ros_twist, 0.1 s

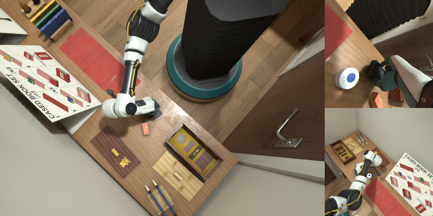R 402 -439 24, 36 19 -91, -46 89 1, 20, tips 16 34 123, 15 93 127, 7 44 69, -10 40 61, -21 40 55. Base. Camera 560 -407 1084, -16 2 -99, 16 99 0

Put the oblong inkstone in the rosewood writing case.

twist: {linear: {x: 0.047, y: 0.040, z: 0.106}, angular: {x: 0.02, y: 0.00, z: -0.29}}
gripper: {position: 0.005}
thumb: {thumb_x: 0.000, thumb_y: 0.000, thumb_z: 0.000}
index: {index_x: 0.000, index_y: 0.000, index_z: 0.000}
middle: {middle_x: 0.000, middle_y: 0.000, middle_z: -0.010}
ring: {ring_x: 0.000, ring_y: 0.000, ring_z: 0.000}
little: {little_x: 0.000, little_y: 0.000, little_z: 0.000}
cmd_vel: {linear: {x: 0.000, y: 0.000}, angular: {z: 0.00}}
